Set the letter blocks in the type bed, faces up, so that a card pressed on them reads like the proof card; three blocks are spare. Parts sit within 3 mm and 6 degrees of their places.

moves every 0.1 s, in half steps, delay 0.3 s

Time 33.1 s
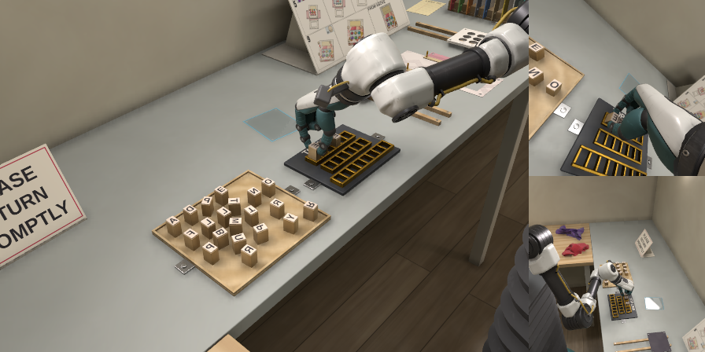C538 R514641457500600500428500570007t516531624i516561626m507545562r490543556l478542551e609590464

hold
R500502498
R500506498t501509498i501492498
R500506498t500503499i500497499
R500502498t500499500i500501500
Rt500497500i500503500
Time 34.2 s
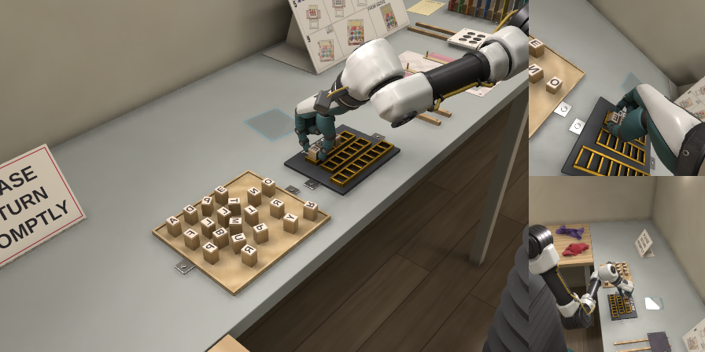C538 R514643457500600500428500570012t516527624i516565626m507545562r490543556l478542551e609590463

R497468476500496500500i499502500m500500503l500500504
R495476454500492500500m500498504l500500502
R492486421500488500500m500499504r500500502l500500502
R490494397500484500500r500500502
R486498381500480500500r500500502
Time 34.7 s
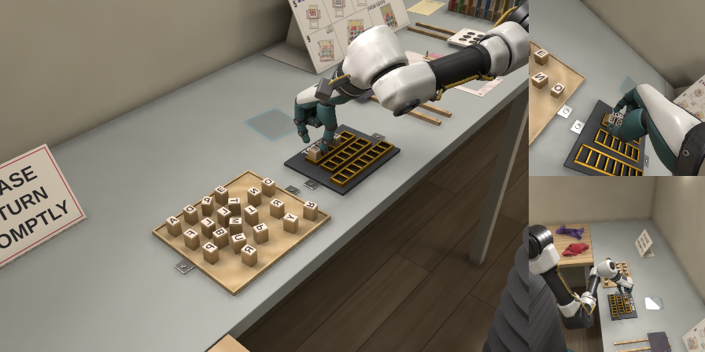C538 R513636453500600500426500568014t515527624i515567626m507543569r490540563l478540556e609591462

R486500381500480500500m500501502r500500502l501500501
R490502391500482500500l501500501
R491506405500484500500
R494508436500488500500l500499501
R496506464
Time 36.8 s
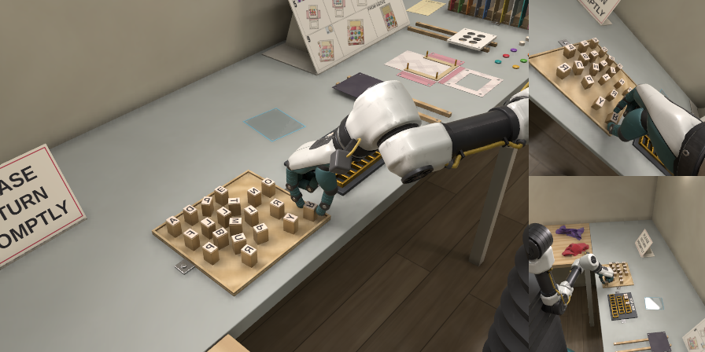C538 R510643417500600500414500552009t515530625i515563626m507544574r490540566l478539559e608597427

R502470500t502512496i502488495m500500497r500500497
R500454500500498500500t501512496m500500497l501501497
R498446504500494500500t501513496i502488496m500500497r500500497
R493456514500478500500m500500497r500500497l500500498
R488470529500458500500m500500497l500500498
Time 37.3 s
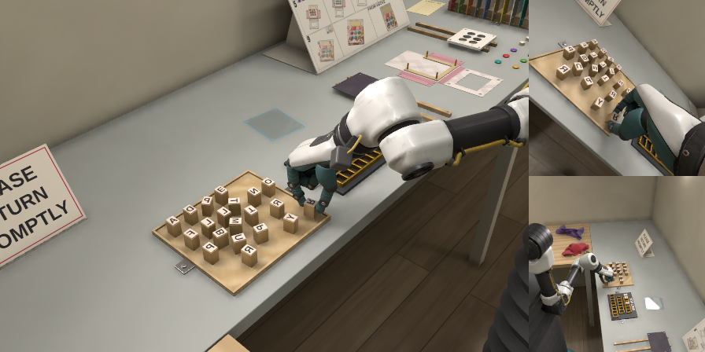C538 R510640417500600500414500552007t515531624i516561625m507544572r490540564l479540558e608597427

R483488547500434500500m500500497r500500497l500500498
R479494557500418502500
R481496563500410502500m500500497r500501497l500501498
R487496559500410500500
R493496556500412500500m500500497r500501498l500501498
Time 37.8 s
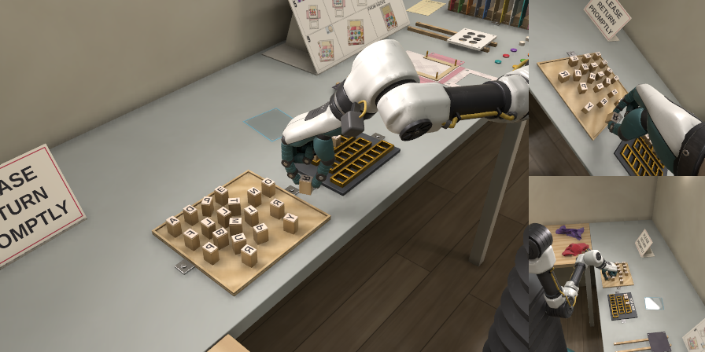C538 R507633424500600500402500521007t515531624i516561625m507544567r490540560l479540554e606595448

R499496552498416500500
R505496550498420500500
R511496549498422500500m500501499r500501499l500501499
R517498547500424500500
R525498547500424500500
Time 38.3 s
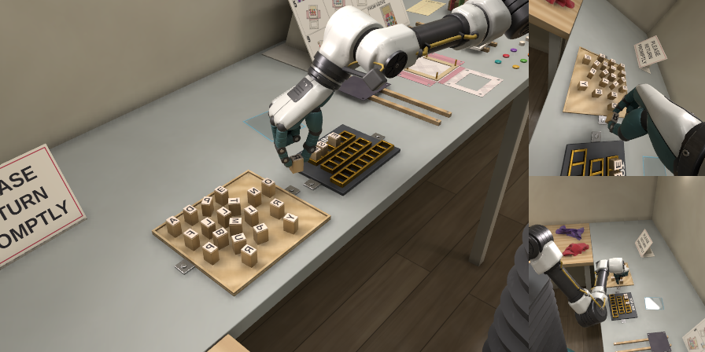C538 R505633439500600500414500449007t515531624i516561625m507544564r490541557l478541552e598575484

R532498546500422500500
R542496546498420498500
R550494545498416498500
R560496545498412498500
R569496548500408500500
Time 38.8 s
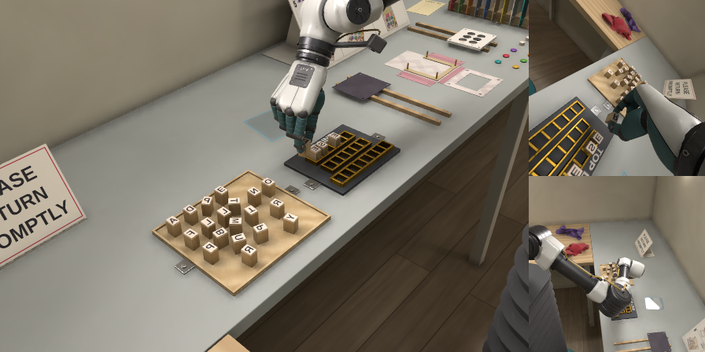C538 R510633450499600501464501407007t515531624i516561625m507545563r490542556l478542551e588556496

R577498548500408498500
R583498549500408498500
R578500540500418498500
R568500534502432498500
R547506523502454498500
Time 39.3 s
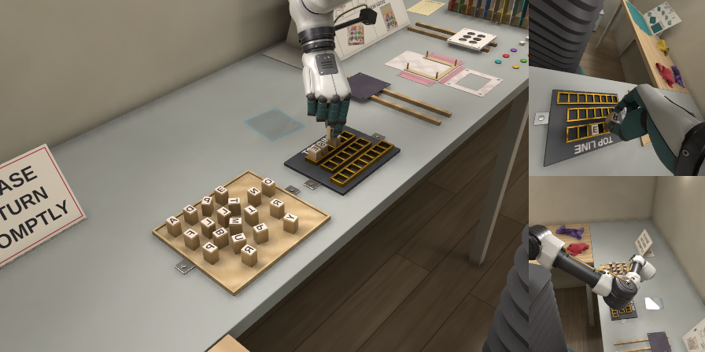C538 R526633462499600500538500407007t515531624i516561625m507545563r490542556l478542551e586552497

R525516511502474498500
R510520503
R502518498500498498500
R500510498
hold
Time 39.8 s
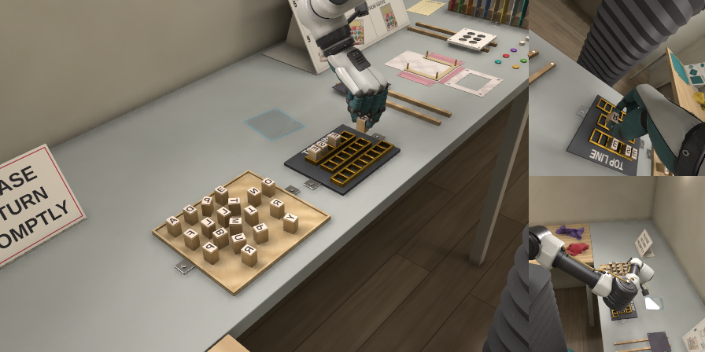C538 R538635468499600500573500432007t515531624i516561625m507545563r490542556l478542551e588554497

hold
Rt503513497r500501500
hold
hold
hold
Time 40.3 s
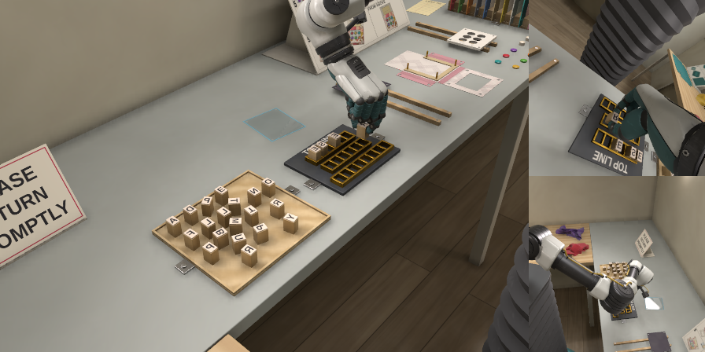C538 R538638469500600500573500432007t515531624i516561625m507545563r490542556l478542551e588557495

hold
hold
Rt500512496
R502498498500498500500
R500504496500494500500
R500508494500492500500
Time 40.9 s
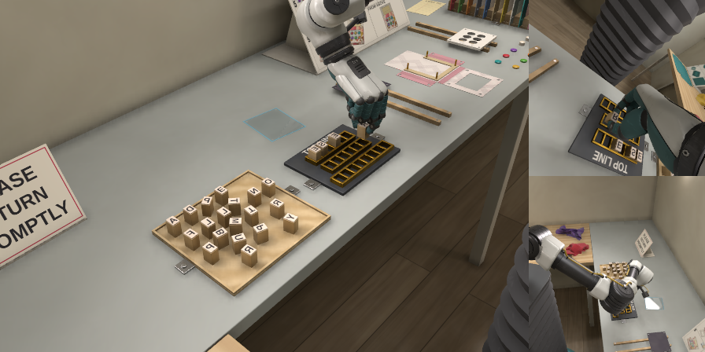C538 R538638468500600500573500432007t516531625i516561625m507545563r490543556l478542551e588557495

R500512494
R500512496502498500500
R500512498
R500508498
R502504498
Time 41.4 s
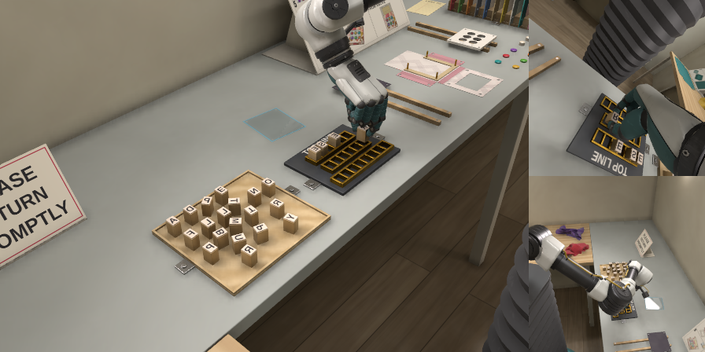C538 R538640468500600499576500435007t516531624i516561625m507545563r490543556l478542551e589561492

hold
hold
hold
R500500498
R500504498t500509498i501491498
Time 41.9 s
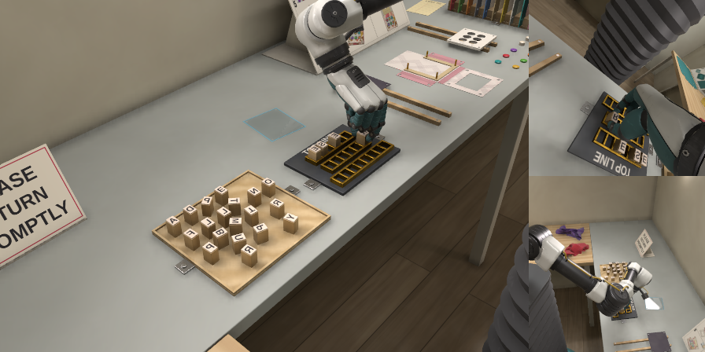C538 R538642468500600500576500435007t516531624i516561625m507545563r490543556l478542551e589563491

R500506498t500503499i500497499
Rt500499500i500501500
R500500498t500497500i500503500
R500498498t500497500i500503500
R500490498
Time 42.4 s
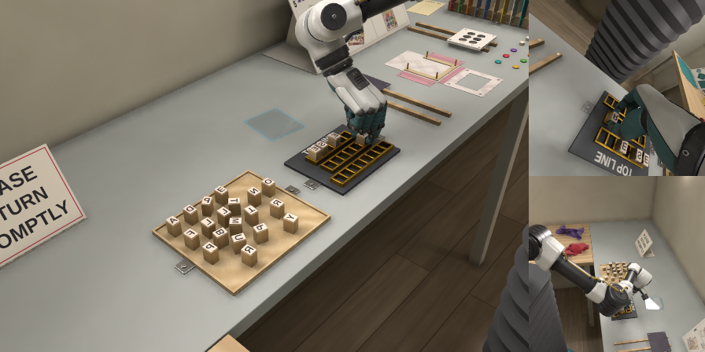C538 R538643468500600500576500435008t516530624i515562626m507545563r490543556l478542551e589564490

R502478498t500499500m500499503r500499502l501499502
R502468498i500501500m500498504r500497504l500499502
R498464496500502500500t500499500i500502500m499499507r500498506l501498505
R488468491500514500500r500499504l500499503
R479476485500530500500m500500503l501498504
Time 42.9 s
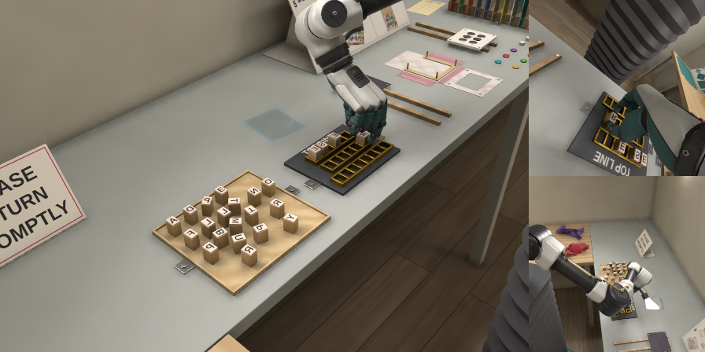C538 R538640468500600500576500435012t515528624i515566626m507544565r490541558l478541552e589561493

R461486476500554500500t500499500m500500502r500500502l501498503
R448494467498572500500m500500502l501499503
R438496461498584500500m500500502r500500502
R436496458500590500500m500500502r500500502
R436496458500590502500m500500502r500500502l500500501
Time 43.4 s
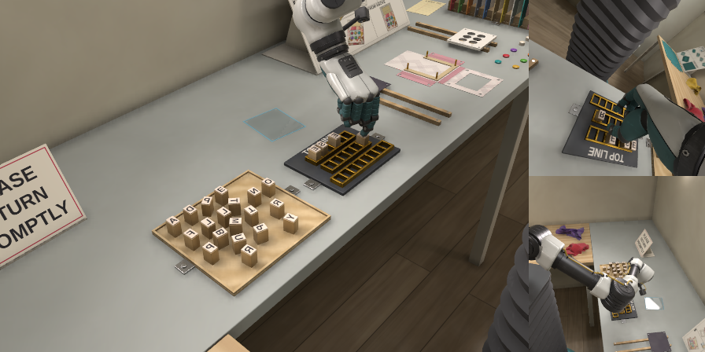C538 R531636464500600500551500414014t515527624i515568626m506543571r490540563l479538558e587556495

R438496461500590502500
R438498461500588502500
R438498459500586502500m500501501
R438498459500584502500
R440496459500584502500
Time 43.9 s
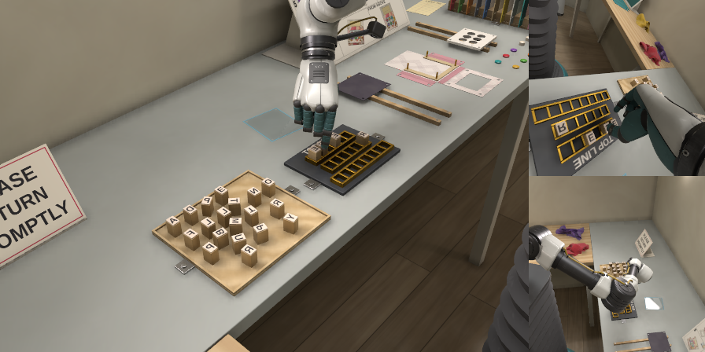C538 R515635455501600500478500403014t515526624i515568626m506543573r490540566l479539559e588555496

R440496461500584502500
R440496459502584502500
R436498458502588502500
R434498456502590502500
R434498458502590502500
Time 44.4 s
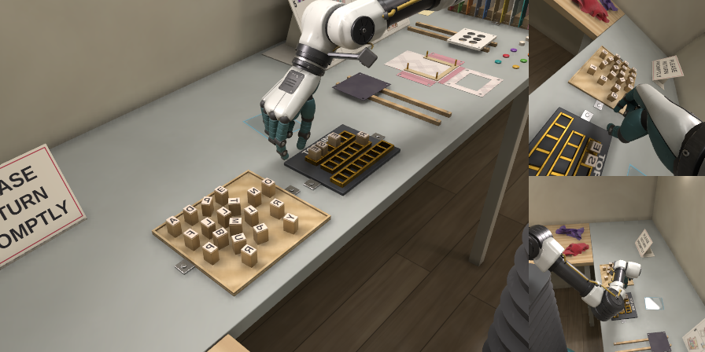C538 R500635445501600499420500441014t515526624i515568626m506544574r490540566l479539559e594573484

R434498458502590500500
R434498458502592500500
R434498456504592500500
R440500459504584500500
R448504461504576500500
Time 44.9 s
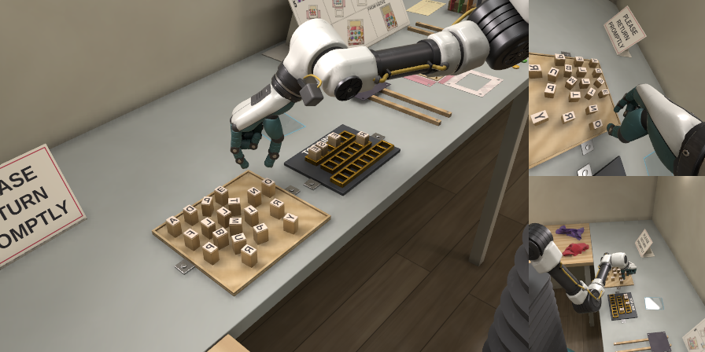C538 R484636436500600498401501513014t515526624i515568626m506544574r490540566l479539559e587590451

R461504472504558500500
R477504481502536500500
R492502492502516500500
hold
hold
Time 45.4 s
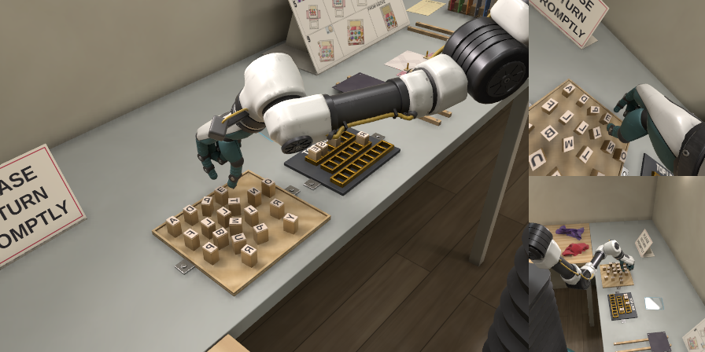C538 R472637428500600499423500563014t515526624i515568626m506544574r490540566l479539559e571585426

hold
R502496498
hold
hold
hold
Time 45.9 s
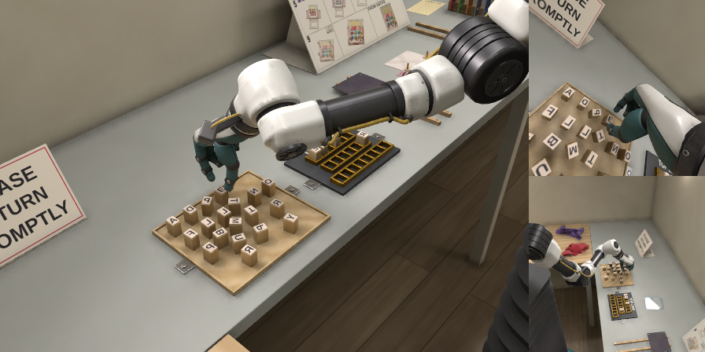C538 R472638428500600500424500565014t515526624i515568626m506544574r490540566l479539559e571585425

R504496500
hold
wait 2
R502506500
R502516500
R502520500
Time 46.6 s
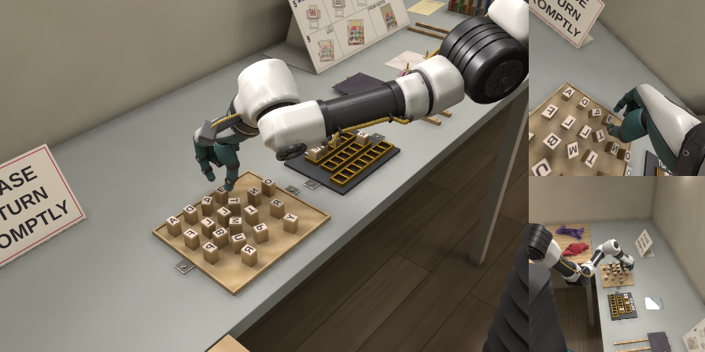C538 R472637428500600500424500565014t515526624i515568626m506544574r490540566l479539559e571585425

R502516498
R502512498
R502506498t500505500i500494500
R502502500
Ri500494500
